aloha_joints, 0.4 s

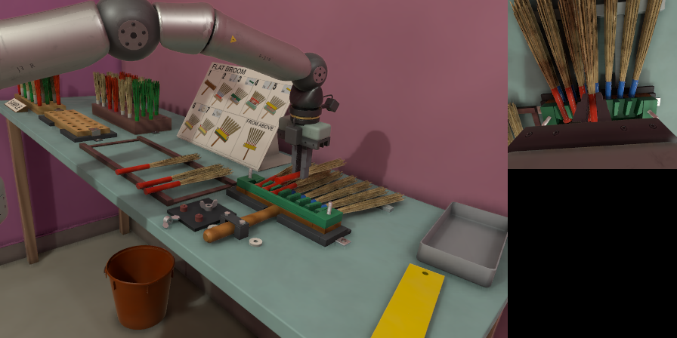R joints -15 66 14 41 -12 70 -14, 728 260 85, 6 5 -100, 62 -79 0, 12. Torso joints 534. Camera 513 -521 373, 13 93 -34, 99 -11 8
[-0.270, 1.147, 0.246, 0.709, -0.209, 1.225, -0.239, 0.11, 0.534]

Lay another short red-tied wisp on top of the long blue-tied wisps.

[-0.269, 1.191, 0.243, 0.646, -0.212, 1.236, -0.253, 0.00, 0.534]
